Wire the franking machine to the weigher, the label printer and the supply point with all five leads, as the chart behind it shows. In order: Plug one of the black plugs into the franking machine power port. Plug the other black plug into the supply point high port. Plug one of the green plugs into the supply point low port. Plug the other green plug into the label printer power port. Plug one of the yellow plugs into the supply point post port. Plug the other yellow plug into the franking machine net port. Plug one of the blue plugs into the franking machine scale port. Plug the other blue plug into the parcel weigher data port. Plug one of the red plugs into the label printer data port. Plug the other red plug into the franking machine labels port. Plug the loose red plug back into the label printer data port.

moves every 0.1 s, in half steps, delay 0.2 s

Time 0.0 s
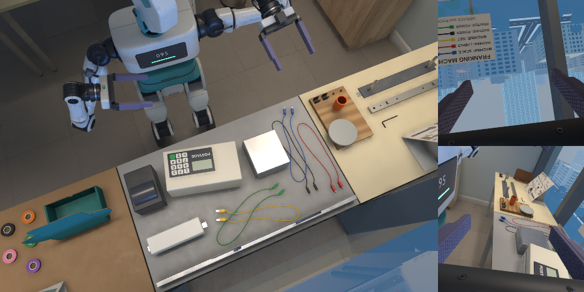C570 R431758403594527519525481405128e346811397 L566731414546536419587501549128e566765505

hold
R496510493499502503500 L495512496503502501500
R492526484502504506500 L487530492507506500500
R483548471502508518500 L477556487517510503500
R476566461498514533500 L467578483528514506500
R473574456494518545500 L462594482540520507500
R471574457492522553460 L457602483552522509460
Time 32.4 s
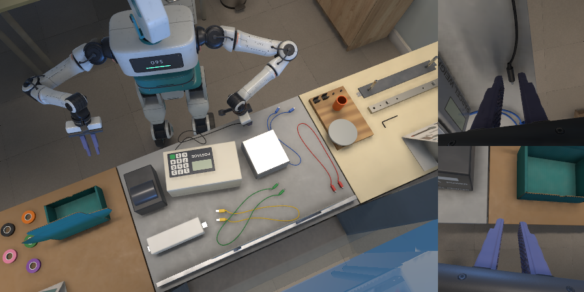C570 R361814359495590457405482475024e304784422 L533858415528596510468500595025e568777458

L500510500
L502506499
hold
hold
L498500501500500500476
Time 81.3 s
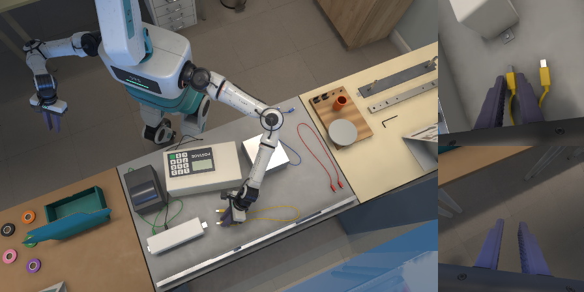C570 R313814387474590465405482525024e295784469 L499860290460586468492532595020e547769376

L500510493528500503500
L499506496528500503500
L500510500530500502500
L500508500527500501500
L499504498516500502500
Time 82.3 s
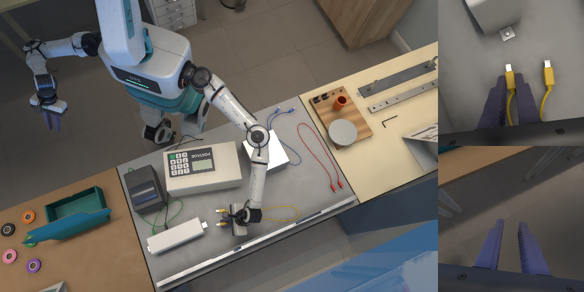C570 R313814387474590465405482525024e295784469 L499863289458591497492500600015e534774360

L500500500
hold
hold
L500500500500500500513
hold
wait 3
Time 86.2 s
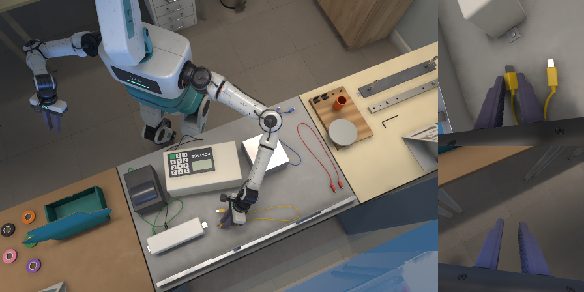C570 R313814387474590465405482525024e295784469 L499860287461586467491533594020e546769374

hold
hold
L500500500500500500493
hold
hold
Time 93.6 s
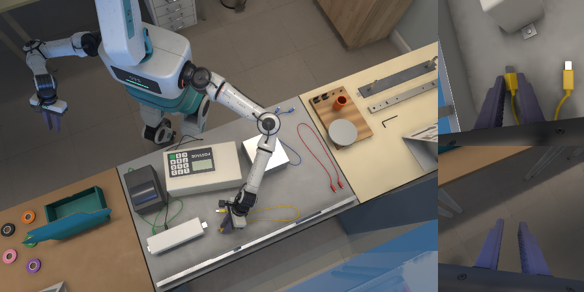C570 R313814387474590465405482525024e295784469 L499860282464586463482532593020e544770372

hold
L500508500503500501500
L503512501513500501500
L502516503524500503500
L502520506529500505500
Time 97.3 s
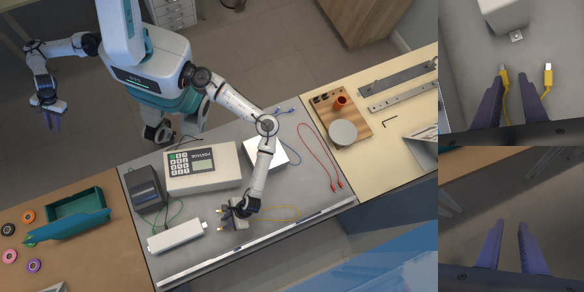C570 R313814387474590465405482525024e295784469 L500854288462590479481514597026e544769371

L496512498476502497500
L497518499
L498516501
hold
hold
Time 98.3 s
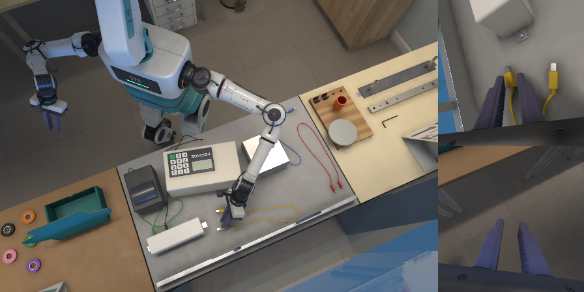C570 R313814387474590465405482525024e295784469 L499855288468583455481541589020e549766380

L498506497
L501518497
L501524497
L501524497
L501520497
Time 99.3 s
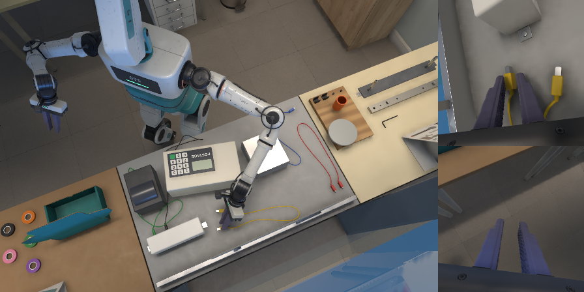C570 R313814387474590465405482525024e295784469 L499860286469582452476542587020e548768377

L502506489
L502506489
L503506491
L503504491
L502498489
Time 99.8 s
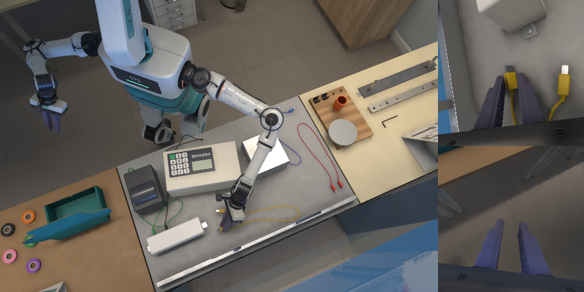C570 R313814387474590465405482525024e295784469 L499861283469582452476542587020e547769375

L503496486
hold
L501498497
hold
L499500498500500500495
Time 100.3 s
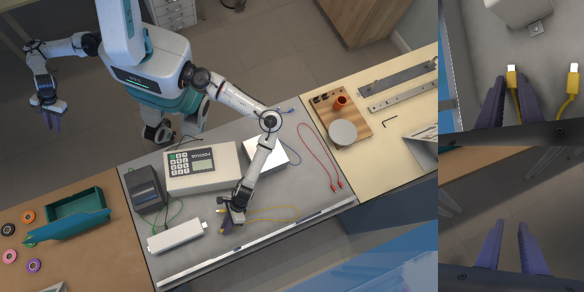C570 R313814387474590465405482525024e295784469 L500860281469582452476542588020e546769374

hold
L500500500
hold
L502502503508498502500
L501506509522498505500
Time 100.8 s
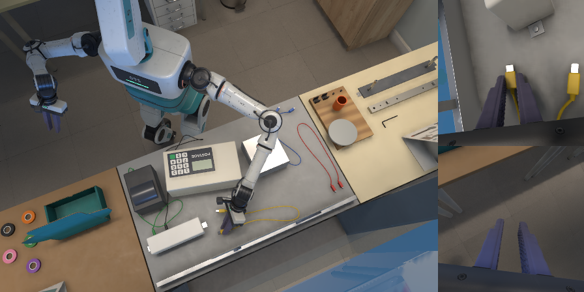C570 R313814387474590465405482525024e295784469 L500860281469582452476542588017e546769374

L497508514533500510500
L496510519538502511500
L495512522538502511500
L495512525537500509500
L495512522530500506500
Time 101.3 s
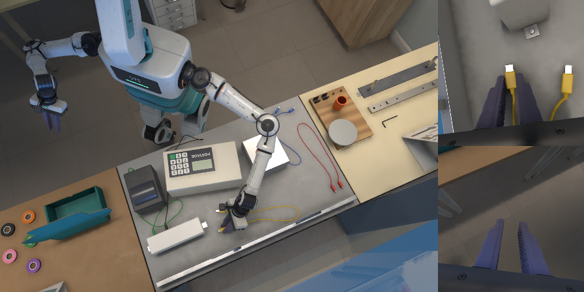C570 R313814387474590465405482525024e295784469 L500861283464588470474521594017e542771369

L499510513517500503497
hold
hold
L501508504501500497492
L501508504502500499492
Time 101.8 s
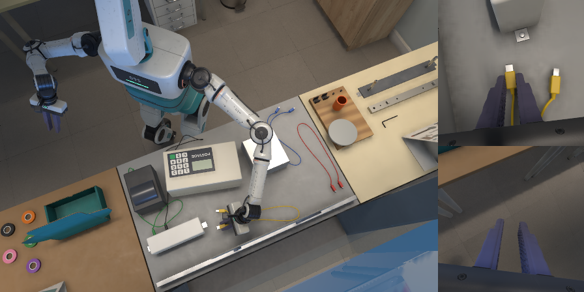C570 R313814387474590465405482525024e295784469 L499862286459590488473500596017e537773364

L501508504502500499492
hold
hold
L499492506498510497500
L497478507493520493500
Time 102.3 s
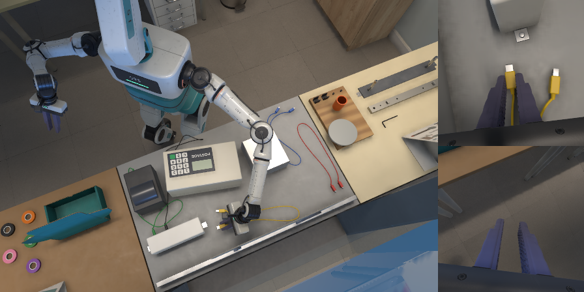C570 R313814387474590465405482525024e295784469 L499862286459590487473501596016e537773364

L496466505485530491500
L496468508480540487500
L491472508476548485500
L489476509475554483500
L491478511475556483500
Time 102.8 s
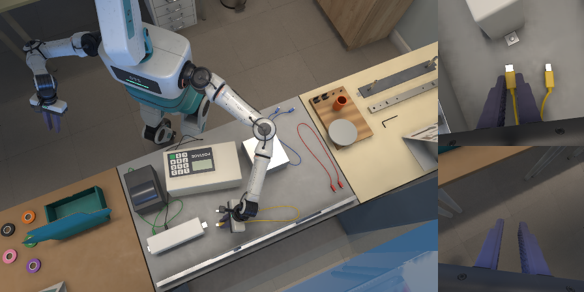C570 R313814387474590465405482525024e295784469 L498856288463592487495512599016e540771366

L490480514476558482500
L487482513478558481500
L487482513478558481500
L486482514478558481500
L484482515480558480500
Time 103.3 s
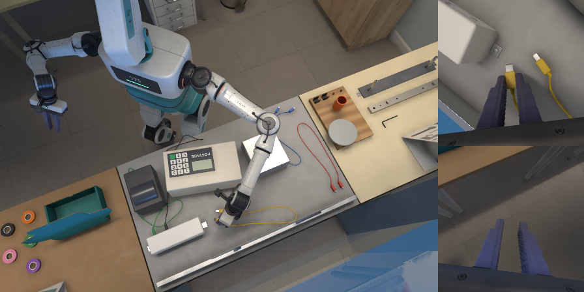C570 R313814387474590465405482525024e295784469 L495850291471594483549530582016e543768370

L482484517481558479500
L481484518484558479500
L481484518484558479500
L481484518484558479500
L479486519486558478500e501492497
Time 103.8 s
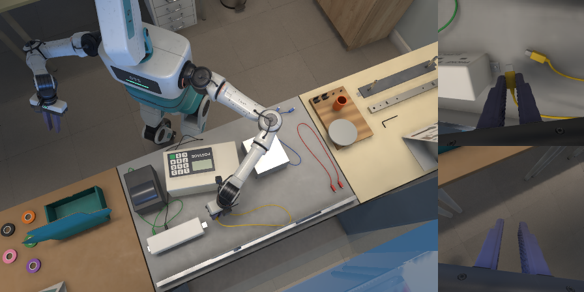C570 R313814387474590465405482525024e295784469 L490845296479595479589527536016e544767372

L476486518487558477500e498492494
L473488518487558477500e494496492
L472490516487560477500
L471490514489560476500
L470490513491558475500
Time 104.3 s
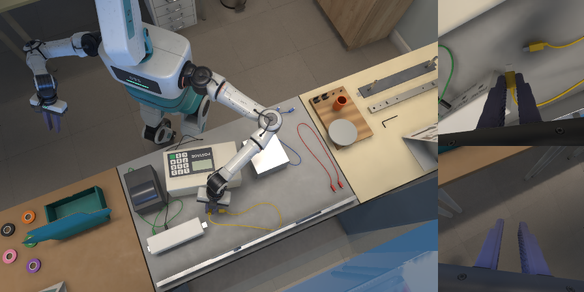C570 R313814387474590465405482525024e295785469 L484841300487596475598508480016e544766371

L470492513493558476500
L469494508493560476500
L467498505492560474500
L466500503493558476500
L465500502495558474500e477494472
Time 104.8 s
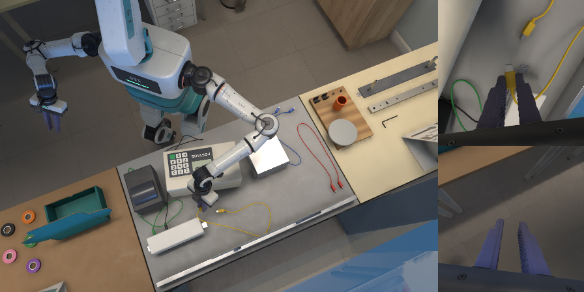C570 R313814387474590465405482525024e295784469 L476839304494596472570484430016e540766366

L466502499495560474500
L466504499497558473500
L465506497497558473500
L465506494498558472500
L465508494498558472500
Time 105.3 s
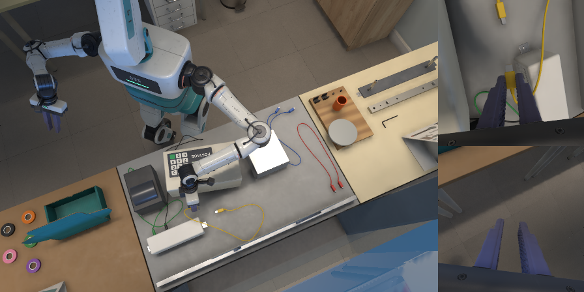C570 R313814387474590465405482525024e295784469 L467839304501595468516469406016e533766358

L464508493498558472500
L467508490500558471500e457492471
L467508490502558470500
L467508490502558470500
L469510489502558470500
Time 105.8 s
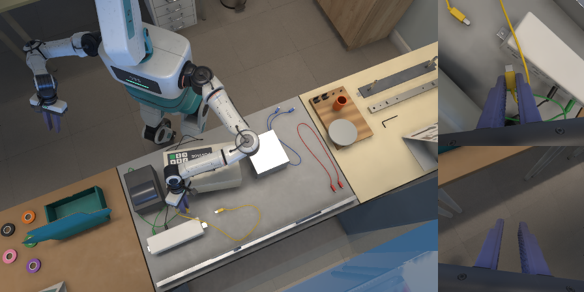C570 R313814387474590465405482525024e295785469 L457841302509593465456472415016e521765350

L471512488505556471500
L475514490504548473500
L479514490503538479500
L487516492503526486500
L493514493502518492500
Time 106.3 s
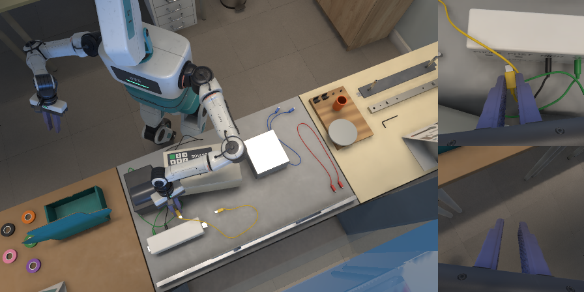C570 R313814387474590465405482525024e295785469 L449844299515591462414493449016e509765344

L497508495
hold
L500500500500500500500
hold
hold
hold
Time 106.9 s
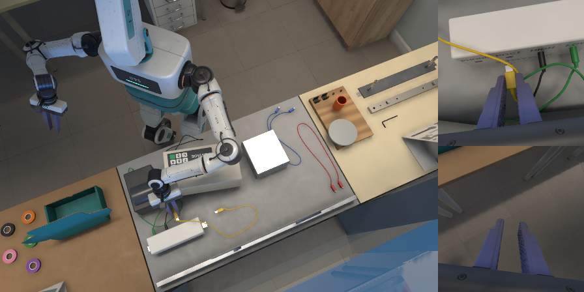C570 R313814387474590465405482525024e295785469 L447847297516590461407500462016e506765342

hold
hold
L501512494499500498500
L504524488496500498500
L504526488
L503520491497502499500
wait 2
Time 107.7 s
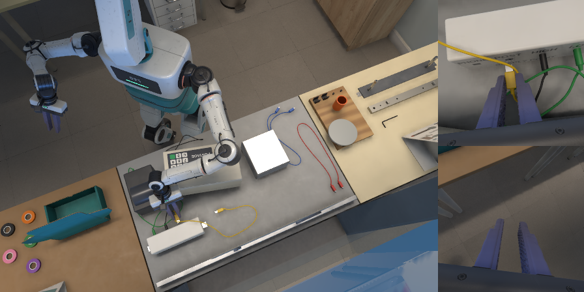C570 R313814387474590465405482525024e295785469 L448851295518590459407501462016e505767342

L500500500
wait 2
L501500497500498500500
L501500494499498503500
L502500492
L503500491
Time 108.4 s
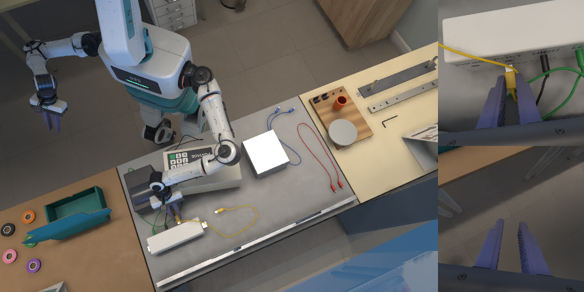C570 R313814387474590465405482525024e295785469 L448852294518589459407501462016e504768342

L505500489
L505500489
L504500488
L506502487499498498500
L506502484
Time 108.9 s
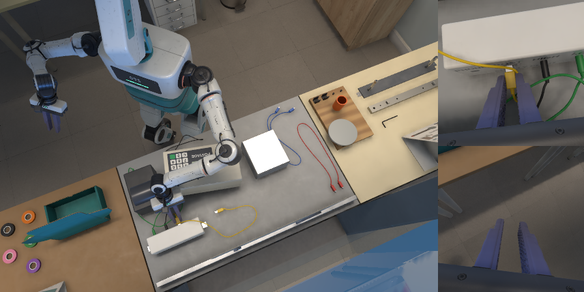C570 R313814387474590465405482525024e295785469 L449852292516590459407499462016e505768342

L507502486
L509502482
L511502476
L511502473
L512502475
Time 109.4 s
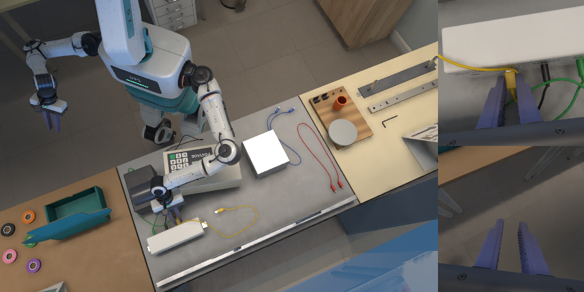C570 R313814388474590465405482525024e295785469 L449852291517590460408500462016e505768342

L513502472
L515502468
L501502497497500499500
hold
hold
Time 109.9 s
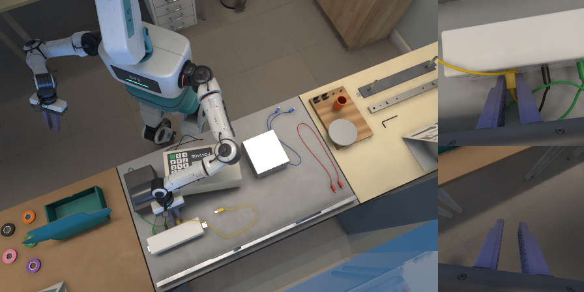C570 R313814388474590465405482525024e295785469 L450852290516591461407501462016e505768342

L502502496
hold
hold
L500502500494498499500
L499502503
hold
